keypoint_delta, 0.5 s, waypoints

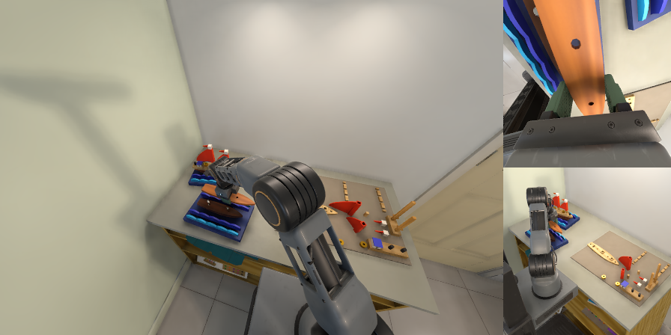R -96 609 430, 5 99 12, 36 -13 93, 53. Base. Camera 1556, 0 71 70, 100 0 0

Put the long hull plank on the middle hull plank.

R456524478504499509496501491 B500500500
